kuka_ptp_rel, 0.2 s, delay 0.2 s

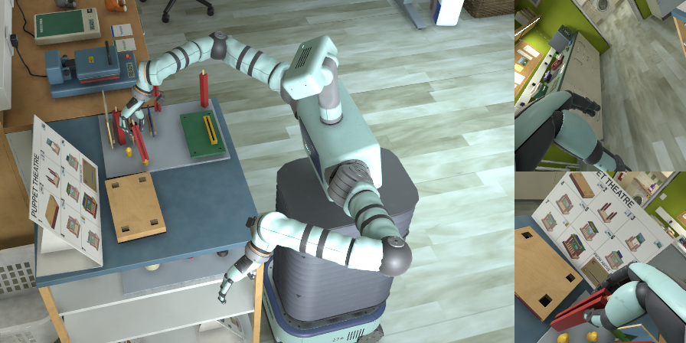R joints 95 72 -66 87 110 -80 57, 631 -253 197, -12 11 -99, 99 12 -10, 18, tips 12 24 105, 17 54 106, 3 55 105. L joints 130 113 -109 127 -132 86 -137, 462 402 203, 0 0 -100, -91 -42 0, 81, tips 13 10 103, 18 -89 104, 3 -90 105. Torso joints 170. Base. Camera 676 1229 1525, -20 -66 -72, -96 27 3

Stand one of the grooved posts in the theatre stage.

R: PTP_REL {A1 -0.56, A2 -1.73, A3 -0.61, A4 -0.71, A5 -1.83, A6 1.10, A7 1.68}
R: GRIP(2.9)
L: PTP_REL {A1 0.02, A2 0.06, A3 0.02, A4 0.06, A5 -0.02, A6 0.03, A7 -0.02}
